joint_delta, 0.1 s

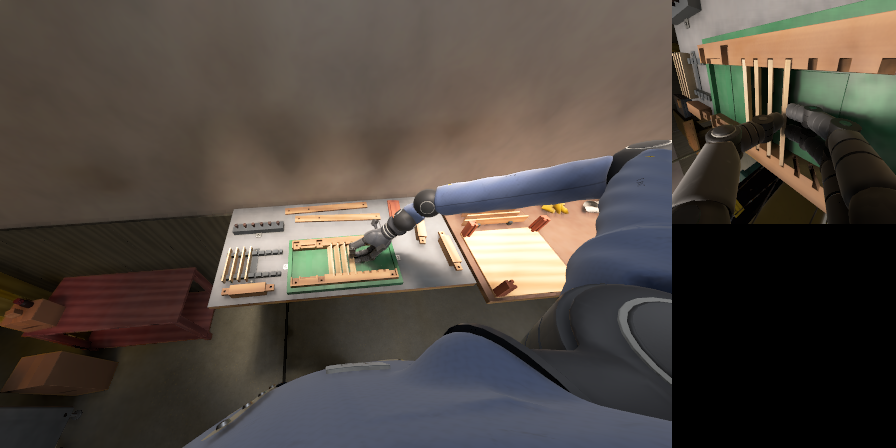R joints 76 66 -114 118 -28 0 -129, 573 -224 46, 11 60 -80, -14 -78 -61, 0, tips 0 -11 176, 15 11 177, -15 11 177. Torso joints 926. Base. Head -15 50. Camera 130 -29 837, 61 -16 -77, -26 -97 0

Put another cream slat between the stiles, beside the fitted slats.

R496497500499504495500500t500522488i500483492m500483492 B500500500
